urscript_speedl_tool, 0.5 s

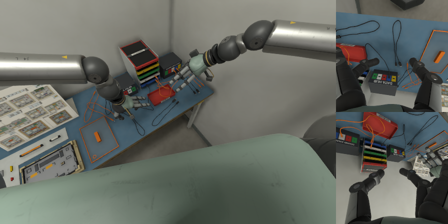R 57 421 446, -65 71 27, -39 -1 -92, 34, tips 0 -27 144, 23 102 129, 0 25 146, -23 100 132. L -200 561 302, 3 99 12, -82 10 -57, 67, tips 0 50 145, 23 -103 129, 0 -35 136, -23 -102 129. Base. Camera 757, 0 88 48, 100 0 0

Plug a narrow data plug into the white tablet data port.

speedl(in_tool([0.036, 0.025, -0.047, -0.08, -0.08, -0.12]), a=5) # right
rq_move(187) # right
set_thumb([0.000, 0.000, 0.000]) # right
set_index([0.000, 0.000, 0.000]) # right
set_middle([0.000, 0.000, 0.000]) # right
set_ring([0.000, 0.000, 0.000]) # right
speedl(in_tool([0.073, -0.004, 0.155, -0.07, 0.12, -0.18]), a=5) # left
rq_move(190) # left
set_thumb([0.000, -0.029, -0.030]) # left
set_index([0.000, 0.000, 0.000]) # left
set_middle([0.000, 0.032, -0.002]) # left
set_ring([0.000, 0.000, 0.000]) # left
set_base([0.000, 0.000, 0.000])
